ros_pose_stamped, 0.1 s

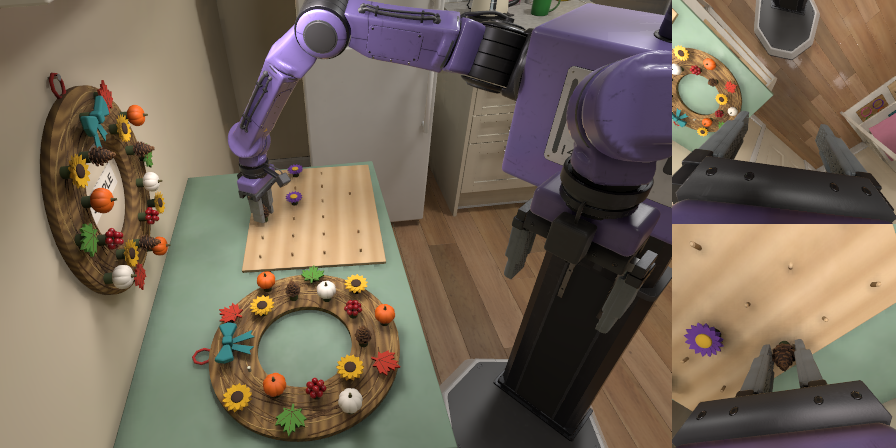R 331 -659 37, 0 0 -100, 92 39 0, 31. L 383 54 362, 0 0 -100, 0 100 0, 94. Base. Camera 769 146 738, -49 -59 -64, -74 67 -5
right_pose: {position: {x: 0.3308, y: -0.6592, z: 0.0368}, orientation: {x: -0.550, y: -0.835, z: 0.000, w: 0.000}}
right_gripper: {position: 0.0313}
left_pose: {position: {x: 0.3828, y: 0.0543, z: 0.3615}, orientation: {x: -0.001, y: 1.000, z: 0.000, w: 0.000}}
left_gripper: {position: 0.0940}
base: {forward: 0.0000, left: 0.0000, turn_left: 0.000}

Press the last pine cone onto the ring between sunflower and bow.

right_pose: {position: {x: 0.3304, y: -0.6589, z: 0.0370}, orientation: {x: -0.550, y: -0.835, z: 0.000, w: 0.000}}
right_gripper: {position: 0.0213}
base: {forward: 0.0000, left: 0.0001, turn_left: 0.000}
